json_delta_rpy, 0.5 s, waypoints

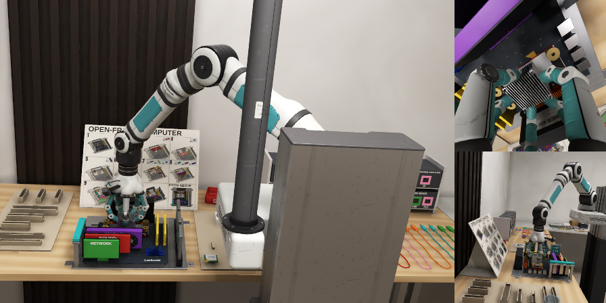R 467 458 69, -1 0 -100, 100 1 -1, 52, tips 0 -39 146, 33 -11 146, 17 27 145, -17 27 145, -33 -11 146. Base. Camera -950 377 805, 93 -15 -33, -12 -99 9

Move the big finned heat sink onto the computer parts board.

{"arm": {"position": {"x": 0.3, "y": 0.2, "z": 13.2}, "rotation": {"roll": -0.5, "pitch": 0.4, "yaw": 0.0}, "grip": 0.24, "thumb": {"thumb_x": 0.0, "thumb_y": 20.5, "thumb_z": -8.0}, "index": {"index_x": -26.0, "index_y": 7.3, "index_z": -13.0}, "middle": {"middle_x": -3.0, "middle_y": -23.1, "middle_z": -8.9}, "ring": {"ring_x": 2.8, "ring_y": -23.1, "ring_z": -9.0}, "little": {"little_x": 26.1, "little_y": 7.9, "little_z": -12.5}}, "base": {"forward": 0.2, "left": 0.1, "turn_left": 0.0}}
